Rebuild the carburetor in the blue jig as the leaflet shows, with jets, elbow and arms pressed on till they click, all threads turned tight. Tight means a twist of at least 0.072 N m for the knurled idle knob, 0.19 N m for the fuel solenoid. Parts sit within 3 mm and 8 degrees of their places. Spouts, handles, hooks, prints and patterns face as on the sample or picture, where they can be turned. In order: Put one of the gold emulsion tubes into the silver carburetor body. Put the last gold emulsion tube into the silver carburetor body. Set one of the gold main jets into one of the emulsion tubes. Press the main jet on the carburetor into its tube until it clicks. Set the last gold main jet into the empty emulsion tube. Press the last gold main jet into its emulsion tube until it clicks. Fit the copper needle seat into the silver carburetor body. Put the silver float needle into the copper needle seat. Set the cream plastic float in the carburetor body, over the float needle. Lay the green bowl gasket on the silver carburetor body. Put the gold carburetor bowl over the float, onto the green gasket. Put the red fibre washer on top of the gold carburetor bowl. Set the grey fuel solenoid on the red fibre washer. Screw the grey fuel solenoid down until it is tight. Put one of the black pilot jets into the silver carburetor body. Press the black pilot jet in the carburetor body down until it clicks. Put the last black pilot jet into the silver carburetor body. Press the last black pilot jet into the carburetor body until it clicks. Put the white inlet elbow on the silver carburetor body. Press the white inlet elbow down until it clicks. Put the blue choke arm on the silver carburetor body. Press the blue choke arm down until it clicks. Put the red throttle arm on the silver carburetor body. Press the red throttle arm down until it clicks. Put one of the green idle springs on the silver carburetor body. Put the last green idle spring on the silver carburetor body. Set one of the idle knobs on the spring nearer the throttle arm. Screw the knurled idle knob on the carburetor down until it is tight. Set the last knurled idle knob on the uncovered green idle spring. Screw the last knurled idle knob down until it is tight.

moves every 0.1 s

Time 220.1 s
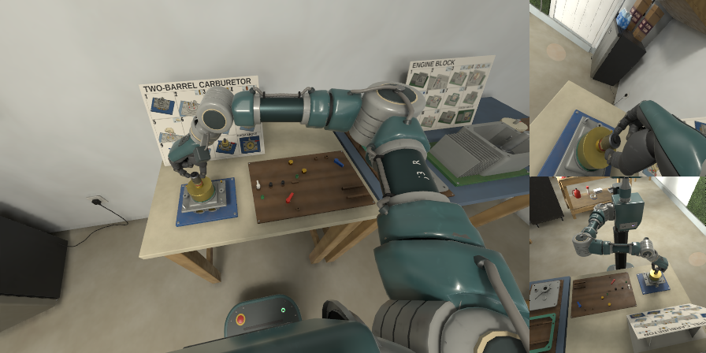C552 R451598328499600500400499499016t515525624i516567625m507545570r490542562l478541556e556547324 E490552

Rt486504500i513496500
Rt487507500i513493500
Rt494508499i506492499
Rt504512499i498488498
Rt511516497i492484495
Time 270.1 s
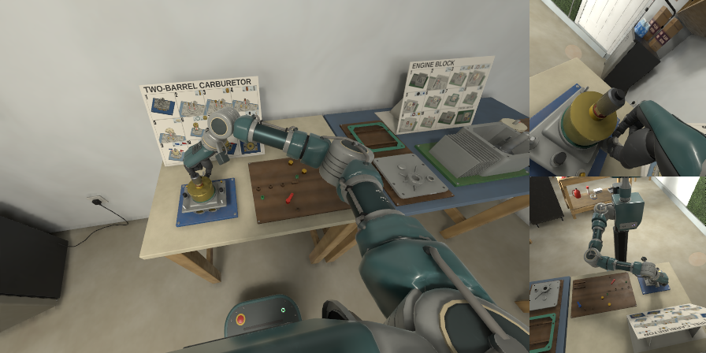C552 R448618342496600504403497477002t515535625i516559626m507545565r490541558l479541552e549578322 E490552

Rt500499500i500501500
Rt500498500i500501500
Rt500498500i500502500
Rt500497500i499503500
Rt500496500i499505500m500500502r500500502l500499502
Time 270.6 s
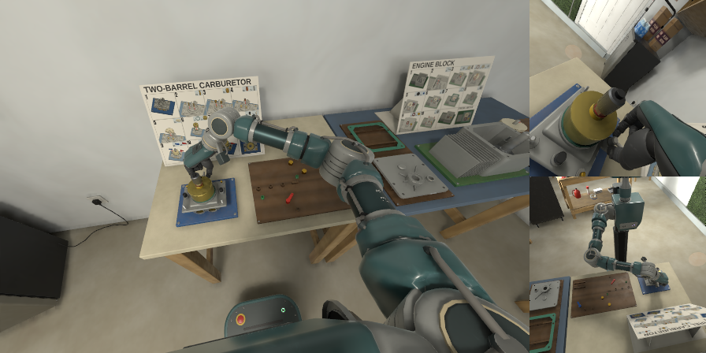C552 R448618342496600504403497477006t515532625i515561626m507545565r490541558l479541552e549578321 E490552

Rm500501504r500498503
Ri500502499m500499506r500497504l500499505
Rm500500504r500498503
Rr500500502l501499504
Rm500500502r500500502l501500502
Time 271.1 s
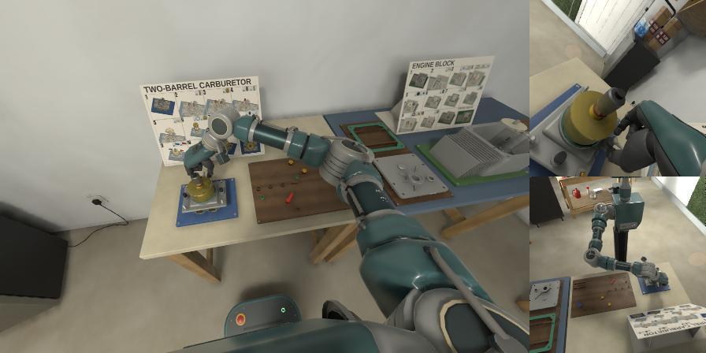C552 R448618342496600504403497477011t515529625i515565625m507545571r490539563l479539559e549578321 E490552

Rr500500502
Rr500501502l500500501
Rm499500502
Rr500501501
R499499498m500499501
R499497498m500499501
R499494499e499494502
R499490499
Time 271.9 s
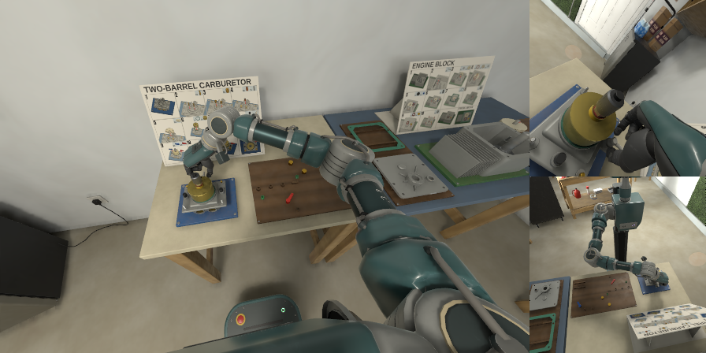C552 R448617342496600504403497477010t515529625i515565625m506543574r490540566l478539560e549576322 E490552

R500489499
R500491498
R499494499
R499497499
hold
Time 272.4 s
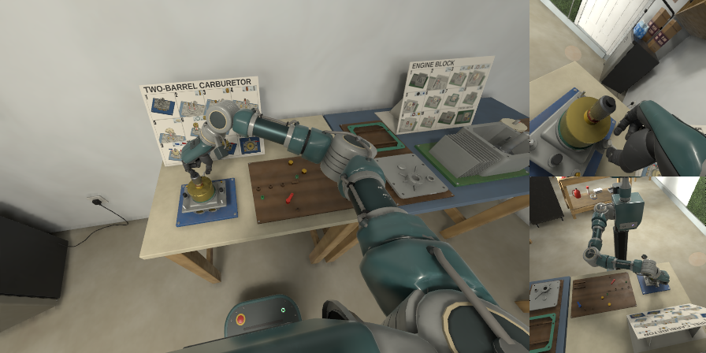C552 R448614342496600504403497477010t515529625i515565625m506543574r490540566l478539560e549574322 E490552

hold
R496500497t500506499i500496500
R493501496
R494502497t500506500
Rt500504500i500496500
R500501499t500503500i500496500
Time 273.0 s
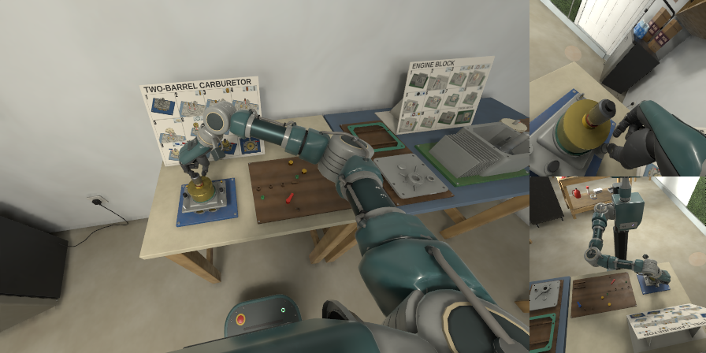C552 R446614341497600504403497477002t515535624i515561625m506543574r490540566l478539560e547575322 E490552

R500501499t500504500i500496500
R499502499t500504500i500496500
R499502499t500504500i500496500
R499504499t500504500i500496500
R499508499t500504500i500495500
